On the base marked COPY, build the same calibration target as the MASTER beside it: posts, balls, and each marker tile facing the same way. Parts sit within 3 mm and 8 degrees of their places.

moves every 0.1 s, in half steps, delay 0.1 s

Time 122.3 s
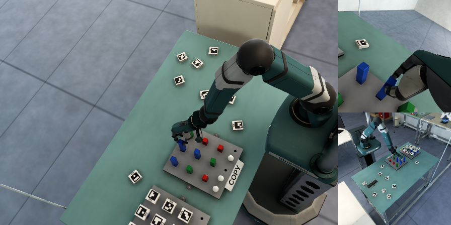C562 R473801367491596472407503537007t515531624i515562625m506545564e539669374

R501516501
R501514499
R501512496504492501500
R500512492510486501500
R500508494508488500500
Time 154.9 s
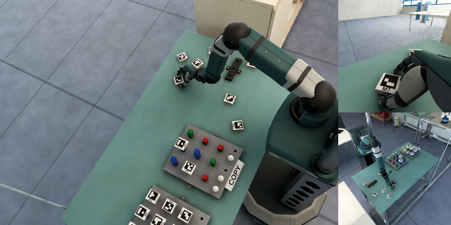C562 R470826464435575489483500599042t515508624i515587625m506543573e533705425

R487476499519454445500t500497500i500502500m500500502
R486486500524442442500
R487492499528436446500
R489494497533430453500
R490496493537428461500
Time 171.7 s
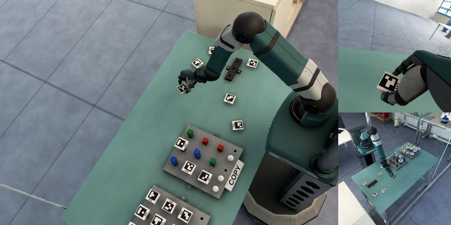C562 R476808437466592480447499585027t515517624i515573625m506545563e539680410

R496478357499474501500
R496478357497472500500
R498476356499470499500
R499478354500468500500
R498478356499468501500
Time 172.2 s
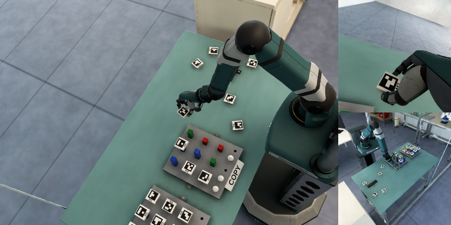C562 R477802402472592473428499570027t515517624i515573625m506545563e539672393

R498478356497468500500
R498484353497468500500
R499492352497466500500
R499498352499466501500
R499502357499466501500
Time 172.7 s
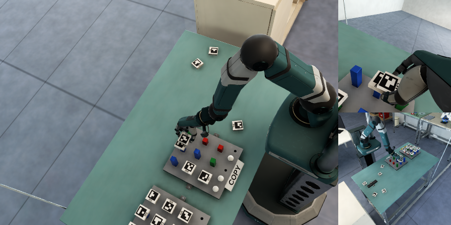C562 R477798367481592466412499547027t515517624i515573625m506545563e541667376

R499504377499472501500
R500506404497478500500
R500504441
hold
hold
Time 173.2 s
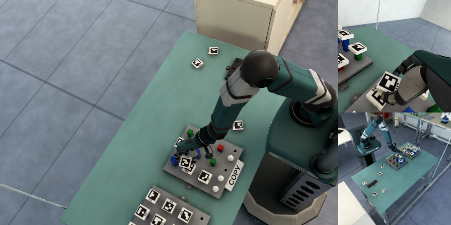C562 R477799344487592462405499530027t515517624i515573625m506545563e540669364

hold
hold
hold
B496500497
B485500488
B470501475
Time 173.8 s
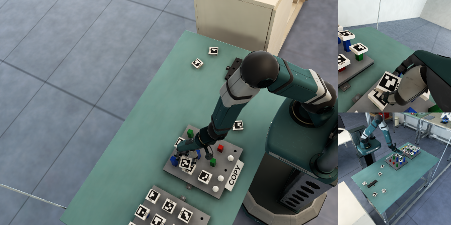C562 R477799344487591462405499530027t515517624i515573625m506545563e540669363

R504498499 B455502462
R504498501 B445502455
B441502452
B443502453
B449502457
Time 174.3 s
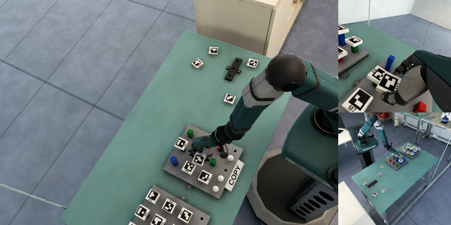C562 R494799347482591464409499542027t515517624i515573625m506545563e558669359

B461501468
B477501482
R496502501
R496502501
hold
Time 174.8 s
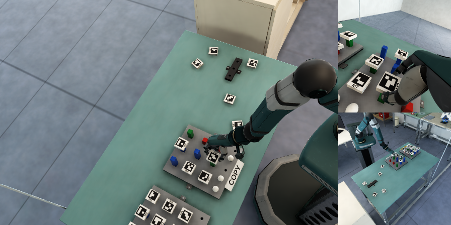C562 R506799348478591466414498551027t515517624i515573625m506545563e572669354

hold
hold
hold
hold
R499522499
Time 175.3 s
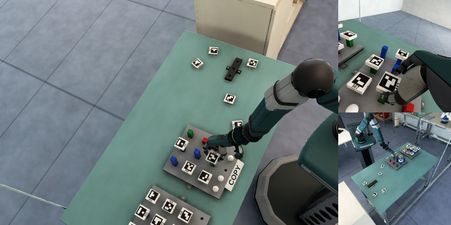C562 R506799348479591466414499551027t515517624i515573625m506545563e572669354

R497540497499500499500
R497542497
R500528500
R501520501
R501516501500502500500
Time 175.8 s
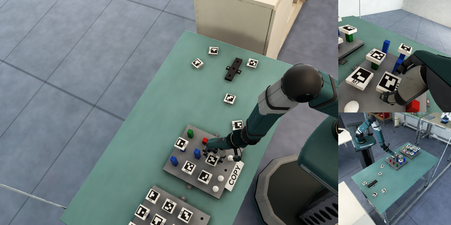C562 R505806348479591465414500551027t515517624i515573625m506545563e566675354

R499512501
hold
R501502501500500500500
hold
R500502500t499508499i501493499
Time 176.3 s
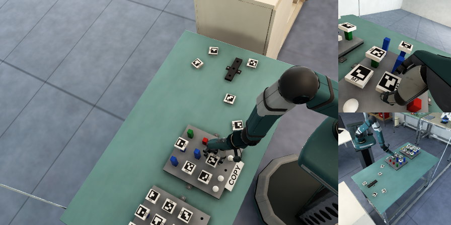C562 R506809348479591465414500551027t516517624i515573625m506545563e564677354

R500500500t499503500i500498500
Rt500499500i500501500
Rt500497500i500503500
Rt500495500i500505500
Rt500492500i500510500m500499505
Rt500495500i500508500m500498507
Rt500498500m500499509
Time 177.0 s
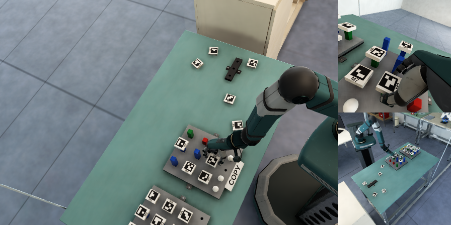C562 R506809348479591465414500551035t515511624i515579625m506544564e564677354

Rm500500506
Rt500501500m500501504
hold
hold
R500496500m500500501
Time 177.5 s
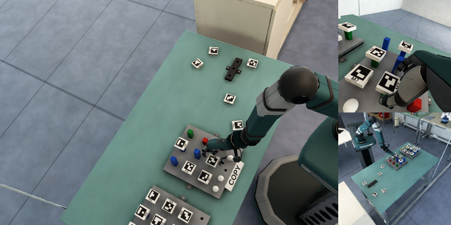C562 R505809348479591465414500551039t515510624i515584625m506544573e564677354

R500482500
R504472504503498500500
R521482527516490499500
R539500557530480496500
R555520581542472494500
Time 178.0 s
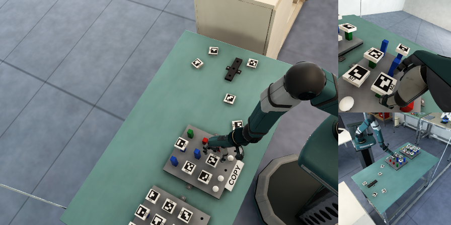C562 R508805352481594471412497547039t515510624i515584625m506544574e568673355

R566532592551466492500
R570540596554464489500
R570544599552466487500
R570546599552468485500
R568544596548468483500
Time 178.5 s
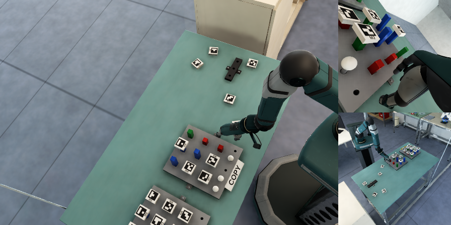C562 R525814377492599510402491516039t515510624i515584625m506544574e567676367

R559536582541474485500
R546528564531480486500
R527516538517488492500
hold
hold
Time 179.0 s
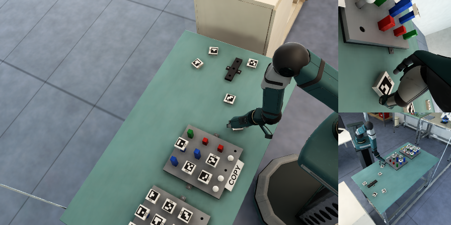C562 R537821393499593536400500496039t515510624i515584625m506544574e565683379

R500500503500500500500
Rt500505500i500495500
R501508501
R503516503500502500500i500495500
R503520503t500504500i500495500
R501518501i500495500
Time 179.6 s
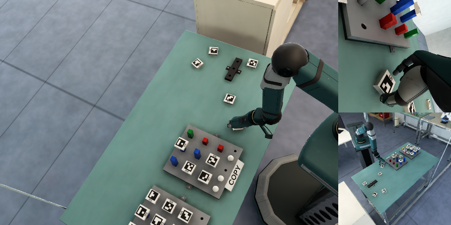C562 R537823393499593536400500497032t515514624i515579625m506544574e564684380

R500512500t500503500i500495500
Rt500504500i500495500
Rt500501500i500499500
Rt501505499i501496499m500500499
Rt501509499i501492499m500500497
R500500500499502501500
R500500503487516501500t501509499i501491499m500500497
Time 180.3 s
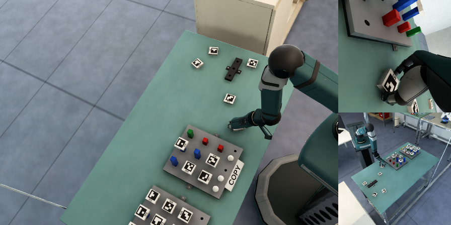C562 R537825394499593536400500497027t515517624i515574625m506544573e563687381

R500500506475532503500t501510499i501490499m500500497
R499500507463546506500m500500497
R500502508460556508500m500500497
R501502510459562513500
R504502510460564517500t503510499m500500497
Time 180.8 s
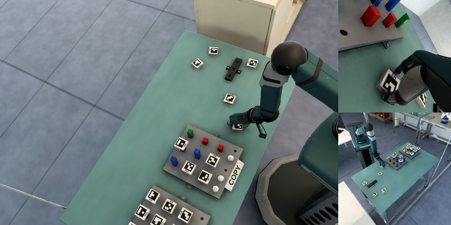C562 R537825394503599514404499527026t514518624i515574626m506544568e565685382

R506504509463562523500
R507504507465562527500m500500497
R510504504466560531500
R510506504469558537500
R511508503470554544500m500501498
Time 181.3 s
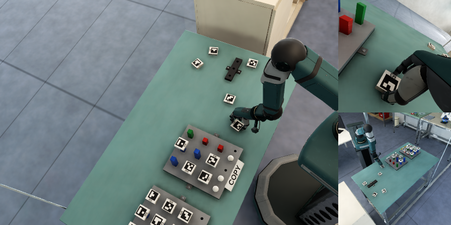C562 R537825395481597484432499574026t515518624i515574626m506544564e565688387

R511510503473550547500
R510510501479540544500
R507506501484526532500
R503492500497506506500
R499476501507486482500
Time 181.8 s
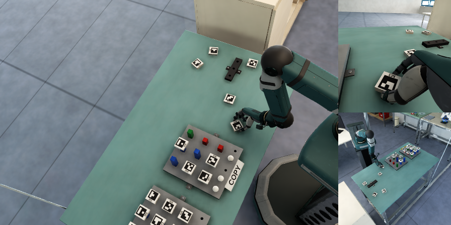C562 R538826395442579479466500594026t516518625i516574626m506545563e560701392

R494468500517470466500t499508499i500492498
R492470500521462462500t499507499i500493499m500500501
R494482500514472472500t500508499i501492499
R497492500t500509499i501491499
Rt500508499
